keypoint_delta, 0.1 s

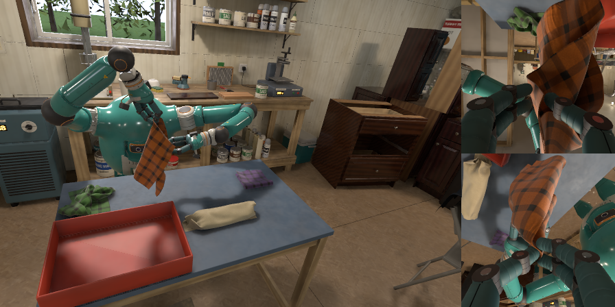R -237 335 857, 27 88 38, -86 5 50, 0, tips 0 -7 144, 12 6 146, -12 6 145. L -204 472 900, -89 18 -41, 42 -1 -91, 14, tips 0 16 145, 12 -15 147, -12 -15 147. Base. Camera 689, 5 46 89, 99 -11 0

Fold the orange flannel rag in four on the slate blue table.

R500500500t500519489i500485492m500486492 L500500500498500505502500495t500499500i500501500m500502500 B500500500
